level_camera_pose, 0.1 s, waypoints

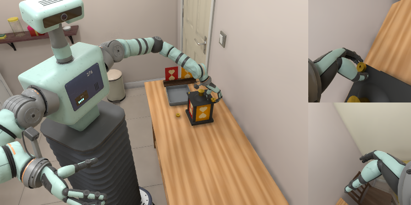R -149 426 270, 90 27 35, 36 -1 -93, 81, tips 13 -10 103, 18 89 104, 3 90 105. L 292 832 1017, -1 100 1, -96 -2 28, 33, tips 12 -17 104, 20 -62 105, 5 -63 105. Base. Camera 1008, -4 63 77, 100 6 0
R463607317590527535536499407081t500500500i500500500m500500500 L573708504499600501404498528033t500500500i500500500m500500500 B500500500

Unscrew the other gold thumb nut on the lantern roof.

R463607317590527535536500407081 L573708504499600500421499561033t499500500i500501500
